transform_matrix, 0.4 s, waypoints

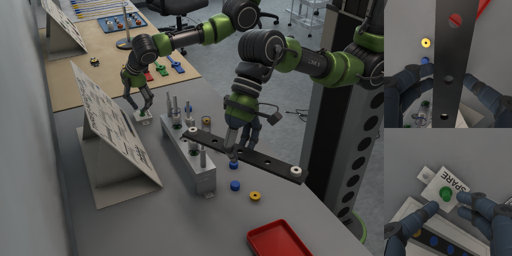R 581 -282 856, -6 6 -100, -70 71 8, 23, tips 0 -21 145, 12 20 146, -12 20 146. L 485 266 1022, 0 0 -100, 88 48 0, 35, tips 0 27 145, 12 -25 146, -12 -25 146. Base. Camera 812 802 1549, -30 -75 -59, -92 40 -5
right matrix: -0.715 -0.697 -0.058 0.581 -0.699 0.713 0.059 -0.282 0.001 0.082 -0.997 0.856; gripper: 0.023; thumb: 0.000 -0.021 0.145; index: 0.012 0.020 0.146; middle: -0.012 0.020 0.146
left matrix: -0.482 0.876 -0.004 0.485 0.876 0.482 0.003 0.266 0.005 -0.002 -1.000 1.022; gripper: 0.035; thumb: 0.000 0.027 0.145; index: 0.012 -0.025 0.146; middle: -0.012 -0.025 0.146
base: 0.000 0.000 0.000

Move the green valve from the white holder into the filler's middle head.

right matrix: -0.715 -0.697 -0.057 0.582 -0.699 0.713 0.059 -0.282 0.000 0.082 -0.997 0.836; thumb: 0.000 -0.020 0.145
left matrix: -0.482 0.876 -0.005 0.485 0.876 0.482 0.002 0.266 0.004 -0.003 -1.000 1.023; gripper: 0.020; thumb: 0.000 0.015 0.141; index: 0.012 -0.014 0.142; middle: -0.012 -0.015 0.144
base: 0.000 0.000 0.001
